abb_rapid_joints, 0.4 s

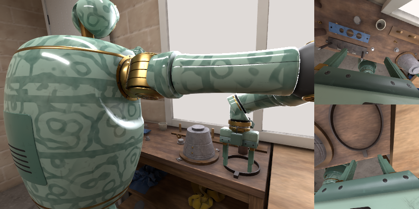R joints 77 92 -91 125 -125 93 10, 298 -423 49, -17 1 -98, -9 -100 1, 64. L joints 127 29 -104 94 147 -107 96, 501 124 283, 0 0 -100, 0 -100 0, 110. Torso joints 276. Base. Camera -249 -481 371, 81 55 -19, 55 -83 -7
T_ROB_R: MoveAbsJ [76.9,92.3,-90.7,124.9,-125.2,93.5,10.2], vmax, fine, tool0;
T_ROB_R: g_MoveTo 64.1;
T_ROB_L: MoveAbsJ [126.8,28.7,-103.7,94.1,147.4,-107.3,96.3], vmax, fine, tool0;
T_ROB_L: g_MoveTo 110.0;
Set_torso [276.2];
Set_base [0.0,0.0,0.0];

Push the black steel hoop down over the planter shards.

T_ROB_R: MoveAbsJ [75.2,90.6,-91.9,123.3,-125.5,90.3,12.0], vmax, fine, tool0;
T_ROB_R: g_MoveTo 30.1;
Set_base [0.1,-0.1,0.0];
